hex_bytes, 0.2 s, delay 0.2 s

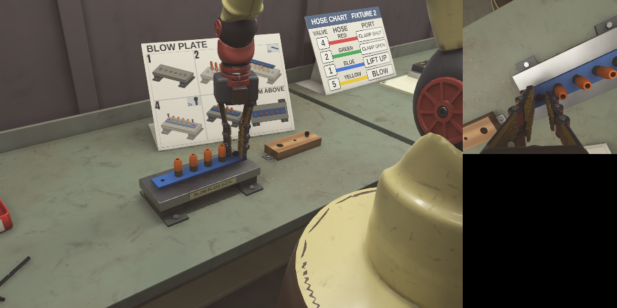R 10 441 824, 0 100 0, -98 0 -19, 20. Base. Camera 1392, 0 49 87, 100 0 0

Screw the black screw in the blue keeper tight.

800800800800800800FFF800800800
